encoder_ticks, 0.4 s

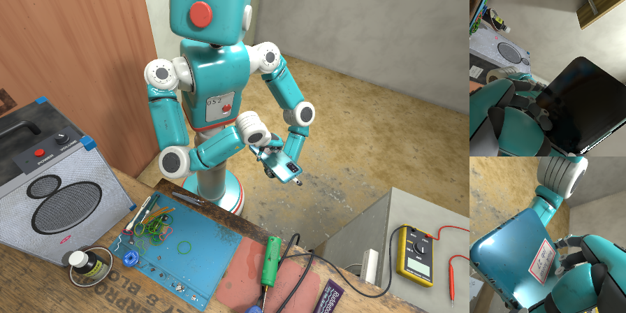R joints 65 12 -55 114 68 -86 -20, 287 76 101, 17 5 -98, -20 98 1, 50, tips 11 -10 79, 10 72 79, 4 29 45, -7 27 40, -15 27 36. L joints 46 35 -85 69 -145 -93 31, 328 84 98, 7 -1 100, -14 99 1, 49, tips 10 10 79, 14 -72 81, 4 -25 69, -7 -25 69, -17 -62 71. Torso joints 243. Camera 601 -220 651, -50 29 -81, 41 91 7
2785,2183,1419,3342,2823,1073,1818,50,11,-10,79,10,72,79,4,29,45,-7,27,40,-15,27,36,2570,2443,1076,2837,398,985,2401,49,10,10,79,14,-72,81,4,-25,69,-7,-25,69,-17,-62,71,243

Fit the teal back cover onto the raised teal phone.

2785,2183,1419,3342,2823,1073,1819,50,16,-12,79,12,79,76,4,29,46,-7,27,40,-15,27,36,2570,2444,1076,2839,399,986,2400,34,10,8,79,14,-68,82,4,-25,69,-7,-26,70,-17,-62,70,243
